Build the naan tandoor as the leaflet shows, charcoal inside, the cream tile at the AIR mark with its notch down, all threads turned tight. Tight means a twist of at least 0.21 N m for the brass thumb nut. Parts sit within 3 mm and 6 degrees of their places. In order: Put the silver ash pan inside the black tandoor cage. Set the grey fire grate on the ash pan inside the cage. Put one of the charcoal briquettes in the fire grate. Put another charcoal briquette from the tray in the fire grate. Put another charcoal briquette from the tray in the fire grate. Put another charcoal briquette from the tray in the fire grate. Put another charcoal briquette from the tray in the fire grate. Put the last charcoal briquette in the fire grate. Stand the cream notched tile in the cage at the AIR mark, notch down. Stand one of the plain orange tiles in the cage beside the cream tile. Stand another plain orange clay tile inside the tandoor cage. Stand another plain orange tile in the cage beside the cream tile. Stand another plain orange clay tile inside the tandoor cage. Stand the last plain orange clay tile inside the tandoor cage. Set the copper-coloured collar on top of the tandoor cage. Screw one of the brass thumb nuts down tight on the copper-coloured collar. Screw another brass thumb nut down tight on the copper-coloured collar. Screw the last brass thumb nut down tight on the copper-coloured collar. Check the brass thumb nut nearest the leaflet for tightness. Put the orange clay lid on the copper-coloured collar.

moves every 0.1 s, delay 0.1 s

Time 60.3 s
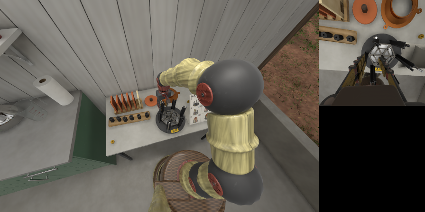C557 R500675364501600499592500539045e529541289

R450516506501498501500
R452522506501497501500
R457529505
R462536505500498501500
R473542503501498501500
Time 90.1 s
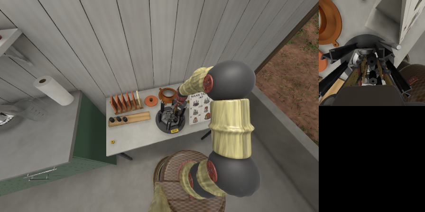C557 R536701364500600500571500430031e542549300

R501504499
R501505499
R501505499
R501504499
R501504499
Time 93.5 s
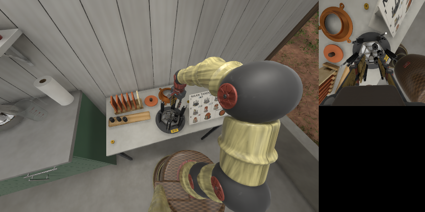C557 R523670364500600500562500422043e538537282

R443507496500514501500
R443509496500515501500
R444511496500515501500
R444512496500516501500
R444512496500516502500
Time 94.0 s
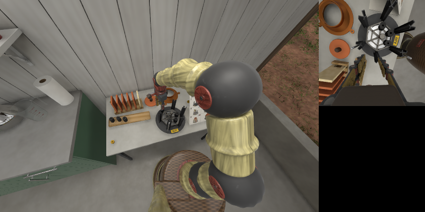C557 R495674362501600500541499409043e527541287

R443512496500516502500
R443512495501516501500
R444512495501516501500
R444512496501516501500
R444512497500516501500
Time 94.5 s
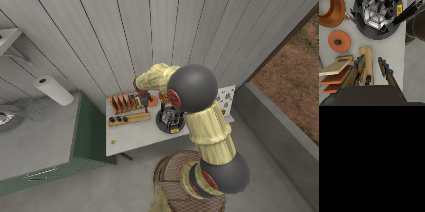C557 R467681360501600500515500401043e513548293

R444513496500516501500
R444514496500515502500
R445515496501515502500
R446518496501514501500
R449522496500513501500
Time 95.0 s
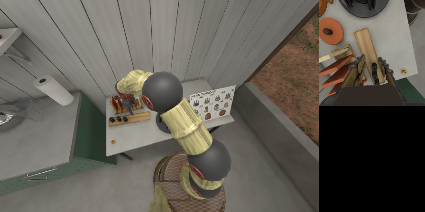C557 R439688359501600500488500401043e496558298

R455530496500512501500
R463534497500511501500
R477533497501508501500
R490526499501504502500
R499514499
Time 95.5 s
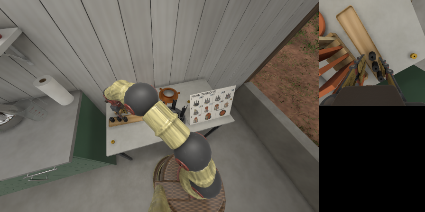C557 R421703358501600500471500404043e484572302

hold
hold
R501499499
hold
hold
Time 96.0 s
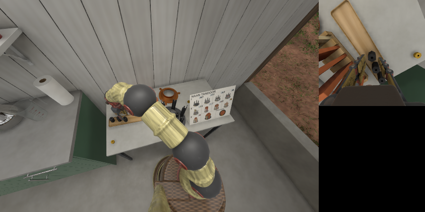C557 R420706358500600500470500405043e484572303

R500509499500501500500
R500520498
R500527498
R500523499
R501513499
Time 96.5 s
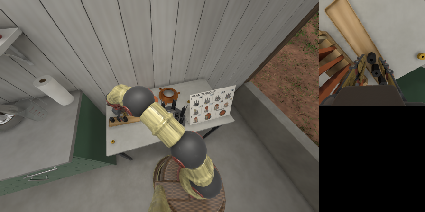C557 R420714358500600500469500405043e481578305

hold
hold
R501497499500500500485
hold
hold
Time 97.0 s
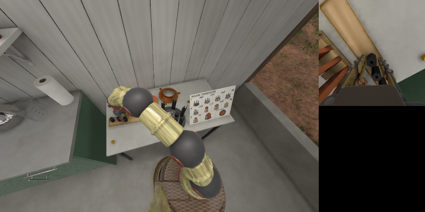C557 R420717358500600500469500405043e480579305

hold
hold
hold
hold
R501498499500500501494
hold
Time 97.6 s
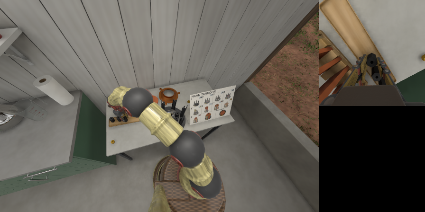C557 R420717358500600500470500405032e481579305

hold
hold
hold
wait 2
R501485499
R502472499
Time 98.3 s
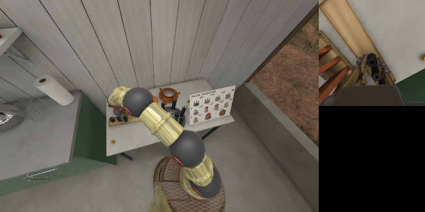C557 R420717358500600500469499405031e481578305

R508456499
R518450499500499499500
R531450499
R541456499
R550466499
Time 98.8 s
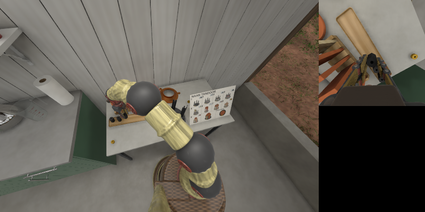C557 R428696358500600500470500404031e493562299

R554470499
R556474499500499499500
R556475499
R557476499
R557476499499499499500
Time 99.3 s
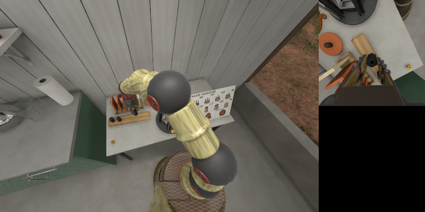C557 R454682357499600501471500404031e510548292

R557475499
R557475499
R557475499
R557476499500499499500
R558479499
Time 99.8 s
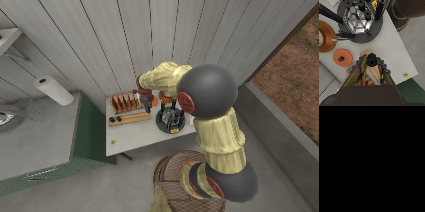C557 R482671357499600500472500404031e527539283

R558484499
R557497499500499498500
R552513499
R536535499
R519550500
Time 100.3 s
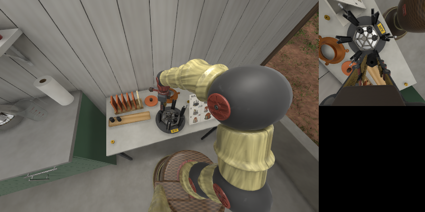C557 R508670357500600500474500404031e535538280

R507558499
R502555499
R501544498
R502531498
R502516498
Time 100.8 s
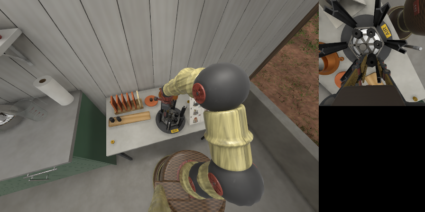C557 R511696357501600499474500404031e531547293

R501505499
hold
hold
hold
R501499499
R501501499
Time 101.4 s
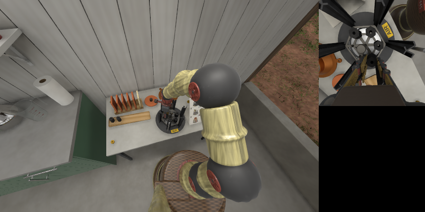C557 R511699357501600500474500404031e531547295

R500503498
R500504499500499500500
R500504499
R501504499
R501505499
